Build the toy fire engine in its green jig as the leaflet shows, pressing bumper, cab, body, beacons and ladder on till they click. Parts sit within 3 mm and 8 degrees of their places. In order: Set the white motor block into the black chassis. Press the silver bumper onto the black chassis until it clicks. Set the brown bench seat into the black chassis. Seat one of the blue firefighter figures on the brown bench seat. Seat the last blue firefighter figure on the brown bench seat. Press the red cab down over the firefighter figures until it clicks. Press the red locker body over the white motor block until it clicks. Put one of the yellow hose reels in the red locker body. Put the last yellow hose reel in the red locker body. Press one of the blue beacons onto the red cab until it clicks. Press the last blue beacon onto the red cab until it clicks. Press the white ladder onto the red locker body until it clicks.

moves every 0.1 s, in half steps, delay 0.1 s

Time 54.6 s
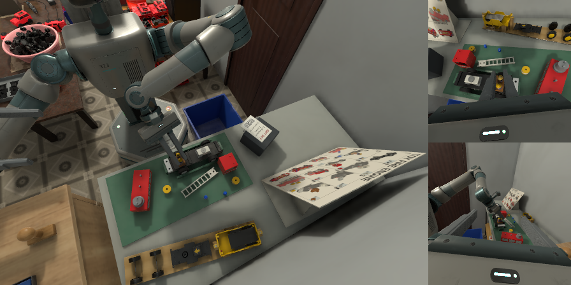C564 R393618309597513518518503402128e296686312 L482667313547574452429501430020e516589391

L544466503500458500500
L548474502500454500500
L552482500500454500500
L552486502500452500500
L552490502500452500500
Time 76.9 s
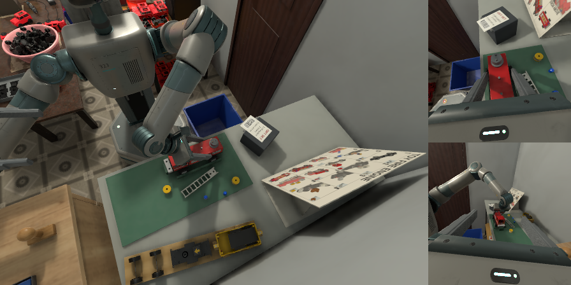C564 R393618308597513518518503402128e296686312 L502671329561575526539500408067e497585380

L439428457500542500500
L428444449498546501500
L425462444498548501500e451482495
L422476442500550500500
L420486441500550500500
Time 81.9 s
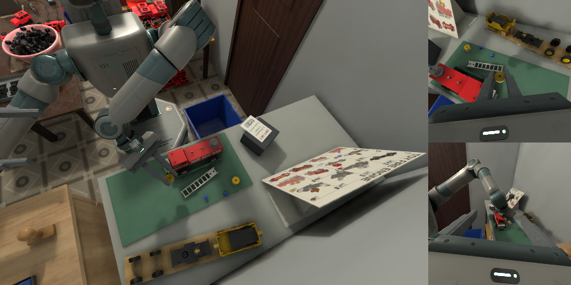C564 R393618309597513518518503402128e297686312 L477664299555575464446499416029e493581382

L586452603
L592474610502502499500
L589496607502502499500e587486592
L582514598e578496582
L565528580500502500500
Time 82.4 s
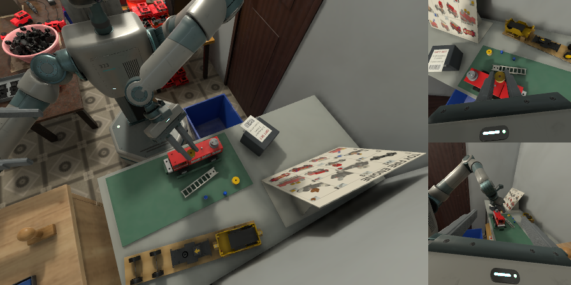C564 R393618309597513518518503402128e296686312 L495659320555575463444499417029e511575403

L544536554
L525532533
hold
hold
hold
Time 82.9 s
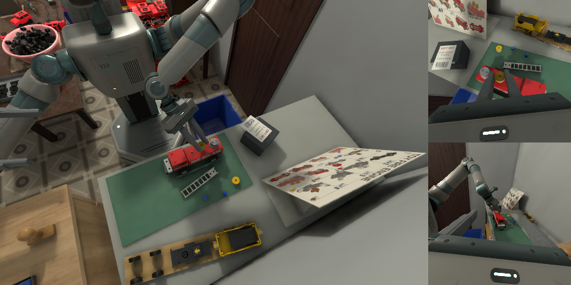C564 R393618308597513518518503402128e296686312 L501665327554575462444499417029e517577407

L501500504
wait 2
L501502502
L501506502
L501510502
L501512502
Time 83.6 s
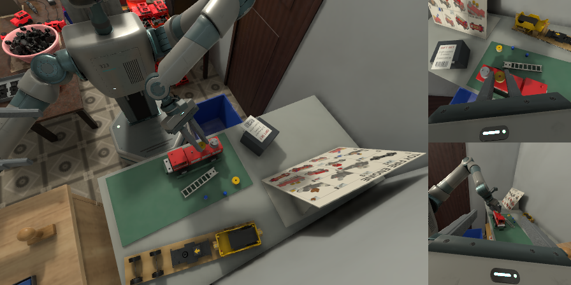C564 R393618309597513518518503402128e296686312 L501665327554575462444499417029e517577407

L501512502
L501512502
L501512502
L501514504
L501512504
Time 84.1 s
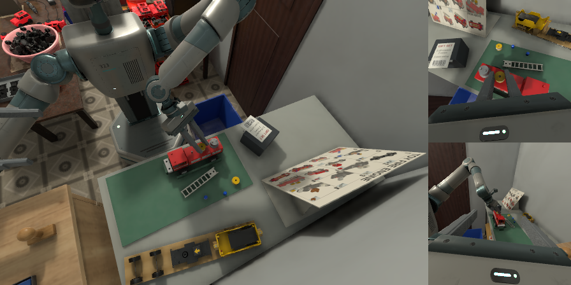C564 R393618309597513518518503402128e296686312 L501669327554575462444499417029e518579405

hold
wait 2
L501500502500500500511
hold
L501498502
L501494502
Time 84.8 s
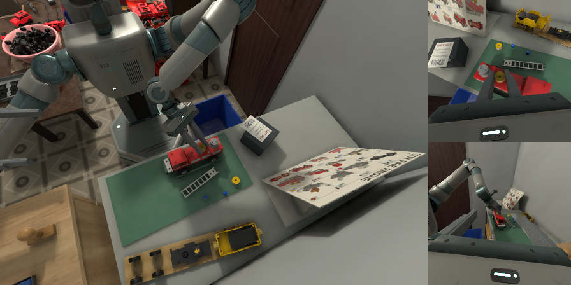C564 R393618309597513518518503402128e296686312 L501670327555575462444500417029e518579405

L501474502
L506452498e498480523
L530444481500506500500e515490533
L560456461500514500500e536508534
L586488442500518500500e554534523
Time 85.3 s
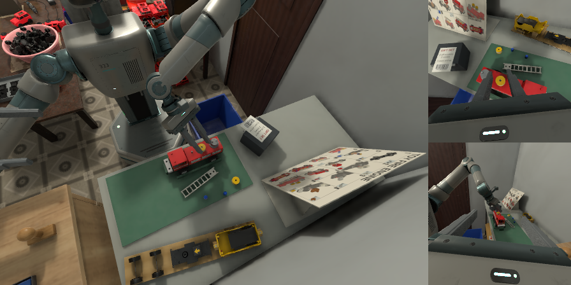C564 R393618309597513518518503402128e296686312 L504662324553575461441500419040e520577409

L600520432500520500500e560552509
L601544429498520499500e571578495
L600556432498518499500e575596488
L591564438498516499500
L580568445498514499500
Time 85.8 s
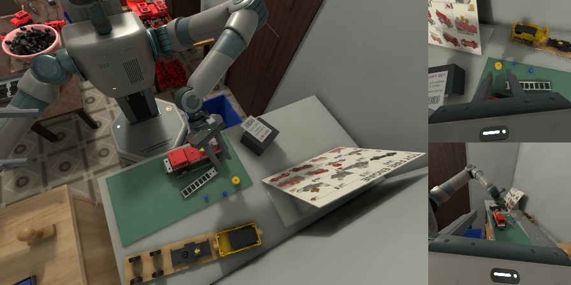C564 R393618308597513518518503402128e296686312 L524670309548575455431500428040e534592410

L561562457498512499500
L541552468
L522532482
hold
hold
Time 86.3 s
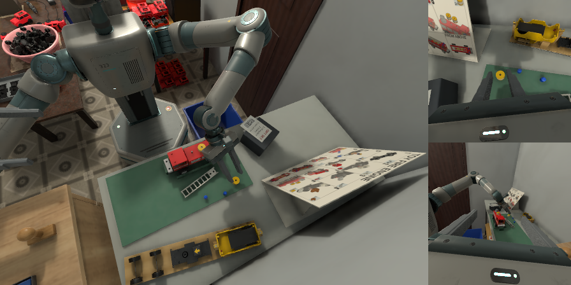C564 R393618308597513518518503402128e296686312 L533680303546575452427500431040e538601407

hold
hold
L507518496500502500504e508524492
L512534491e517546485
L515542488e516550481
L513536488e510538483
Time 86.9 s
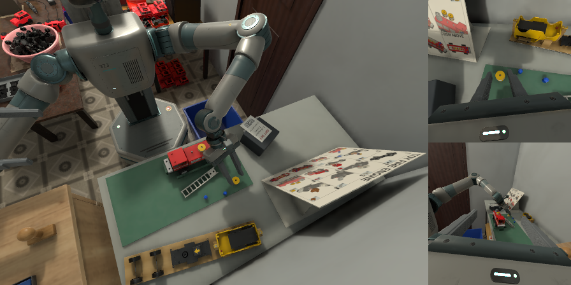C564 R393618309597513518518503402128e296686312 L534683301545575451427500432044e540604407

L509524494e505524486
Le502514491
hold
hold
hold
